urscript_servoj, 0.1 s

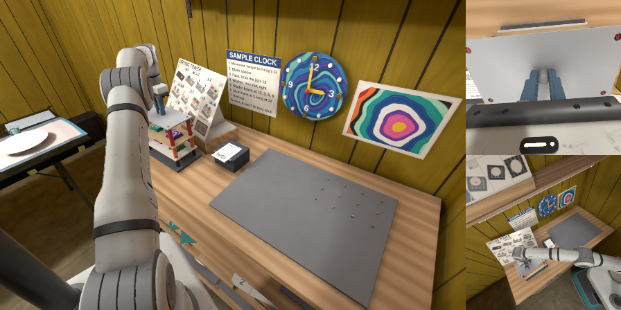R joints -64 57 41 0 82 51, 375 656 232, -1 -1 -100, -23 97 0, 16. Torso joints 557. Camera 114 -206 660, 46 63 -63, 79 -61 -4
servoj([-1.1220, 1.0036, 0.7092, 0.0047, 1.4375, 0.8842])
rq_move(218)
set_torso([0.557])

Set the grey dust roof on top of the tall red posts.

servoj([-1.1219, 1.0033, 0.7205, 0.0047, 1.4262, 0.8840])
rq_move(255)
